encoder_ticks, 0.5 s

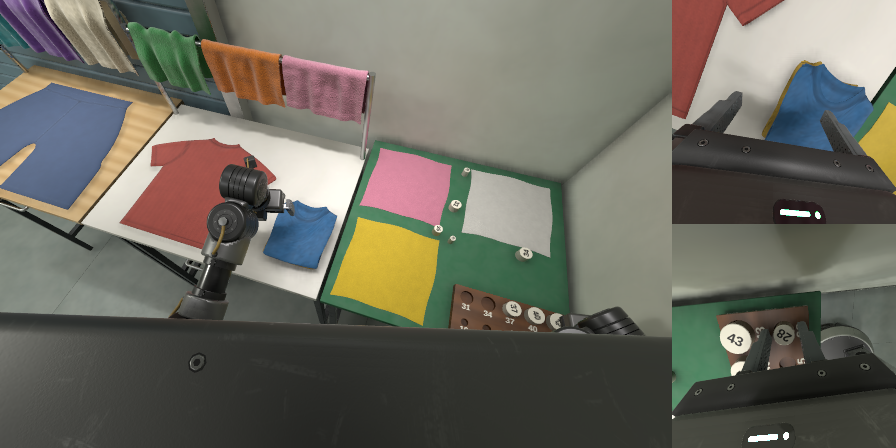R joints -25 15 16 116 61 -97 29, 192 -521 837, -3 -23 -97, -99 15 0, 38. L joints 9 2 -14 106 2 -98 12, 505 195 903, 29 0 -96, 0 -100 0, 110. Torso joints 886. Base. Camera 115 2 1563, 48 2 -88, 4 -100 0
1758,2218,2226,3363,2743,939,2383,38,2150,2074,1890,3258,2071,934,2185,110,886,0,0,2048

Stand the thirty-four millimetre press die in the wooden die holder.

1797,2299,2177,3387,2687,857,2428,50,2151,2074,1891,3256,2071,934,2184,110,886,0,0,2048
